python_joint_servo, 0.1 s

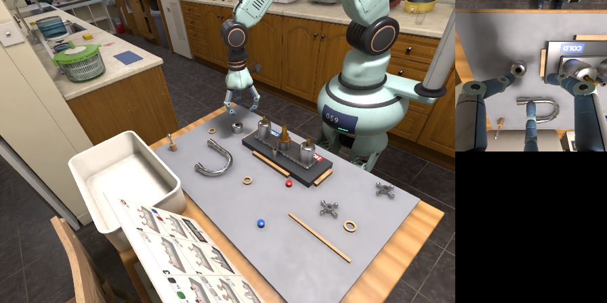R joints 26 24 110 4 43 -89, 414 -201 995, 0 1 -100, 49 87 1, 60, tips 0 -38 146, 33 19 147, -33 19 146. Torso joints 314. Base. Camera 896 406 1472, -41 -63 -66, -77 62 -12
arm.servo_j([0.454, 0.413, 1.912, 0.065, 0.749, -1.555])
arm.gripper.move(0.060)
arm.move_thumb(0.000, -0.038, 0.146)
arm.move_index(0.033, 0.019, 0.147)
arm.move_middle(-0.033, 0.019, 0.146)
torso.move(0.314)
base.move(0.000, 0.000, 0.000)

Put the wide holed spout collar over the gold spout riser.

arm.servo_j([0.492, 0.496, 1.881, 0.062, 0.693, -1.589])
